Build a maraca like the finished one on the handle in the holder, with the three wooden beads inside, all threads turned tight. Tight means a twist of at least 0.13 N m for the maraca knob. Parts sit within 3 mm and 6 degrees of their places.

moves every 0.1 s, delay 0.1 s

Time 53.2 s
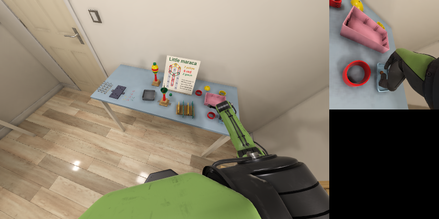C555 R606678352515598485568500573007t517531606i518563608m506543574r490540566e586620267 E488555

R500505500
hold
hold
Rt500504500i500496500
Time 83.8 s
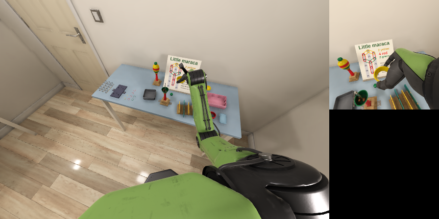C555 R522618387452578540564500577034t515513625i515579625m506545563r490543555e545623289 E488555

R459504501500489500500
R465504501500491501500
R473504502500493501500
R480504502500495500500
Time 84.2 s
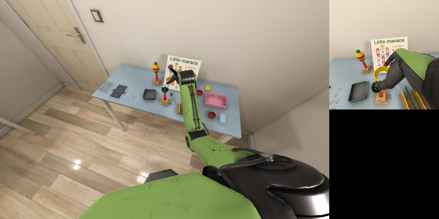C555 R506620388446578532552500585034t515513625i515579625m506545563r490543555e535623290 E488555

R488502501500497500500
R494501500t502512499i500488499
hold
hold
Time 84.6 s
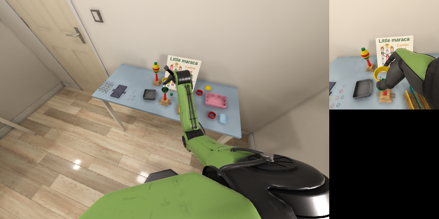C555 R504620388446578531550500587034t516513625i514579626m506545563r490543555e532623290 E488555

R500500500500500500500
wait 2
R497503502501499500500
R495507504
R494513504500499500500t499512498i502488498
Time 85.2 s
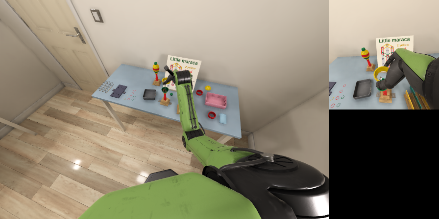C555 R503622389445578531549500587034t516513625i514579626m506545563r490543555e532623290 E488555

R495517503500499500500
R497524502
R499528501
R500528500
